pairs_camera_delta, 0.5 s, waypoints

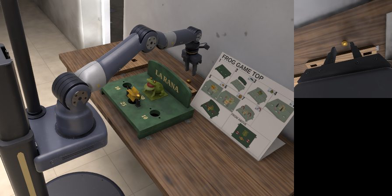R 240 -148 1490, 5 75 66, 55 53 -64, 46. Base. Camera 832, 7 -80 -60

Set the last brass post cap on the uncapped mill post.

position x=+0 y=+5 z=+3 rotation rx=+0.3 ry=+0.3 rz=+0.2 | base forward=+0 left=+0 turn_left=+0.0
